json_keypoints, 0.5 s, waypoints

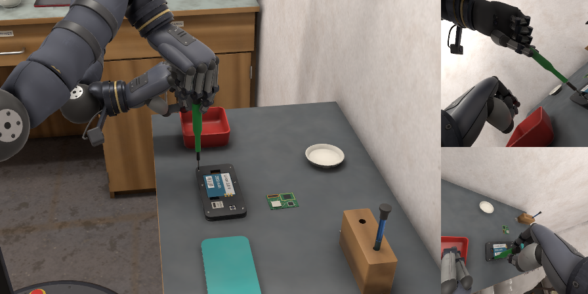R 411 -51 1023, 1 -9 -100, 93 -37 5, 2, tips 16 35 124, 16 59 125, 6 45 63, -10 43 56, -22 42 50. L 405 64 962, 84 25 -49, -51 3 -86, 0, tips 21 -44 80, 18 -48 125, 6 -43 74, -10 -40 67, -22 -39 60. Base. Camera 509 -868 1489, -6 83 -56, 100 7 -1
{"right": {"points": [408.9, -39.9, 1142.7, 400.3, -46.6, 1022.7, 421.0, -54.8, 1023.7], "thumb": [15.8, 34.6, 123.9], "index": [16.0, 58.7, 125.1], "middle": [6.4, 45.0, 62.9], "ring": [-10.3, 43.0, 55.9], "little": [-22.1, 42.1, 50.4]}, "left": {"points": [304.7, 34.6, 1020.9, 399.9, 64.4, 953.5, 410.1, 63.8, 970.7], "thumb": [20.9, -44.3, 80.4], "index": [17.6, -47.9, 124.6], "middle": [6.0, -43.4, 74.3], "ring": [-10.1, -39.8, 66.6], "little": [-22.3, -38.7, 59.9]}, "base": [0.0, 0.0, 0.000]}

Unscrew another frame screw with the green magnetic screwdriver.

{"right": {"points": [409.1, -39.8, 1140.0, 401.6, -46.9, 1020.0, 420.1, -54.3, 1020.9], "thumb": [17.7, 56.6, 115.0], "index": [19.7, 37.8, 116.2], "middle": [6.3, 45.1, 63.0], "ring": [-10.6, 42.4, 55.6], "little": [-21.7, 42.2, 50.4]}, "left": {"points": [305.0, 34.8, 1022.2, 399.5, 64.3, 953.7, 409.9, 63.8, 970.8], "thumb": [21.0, -44.0, 79.8], "index": [16.9, -48.4, 124.6], "middle": [6.0, -43.2, 74.8], "ring": [-10.1, -39.9, 66.5], "little": [-22.1, -38.9, 60.0]}, "base": [0.6, 0.0, 0.001]}
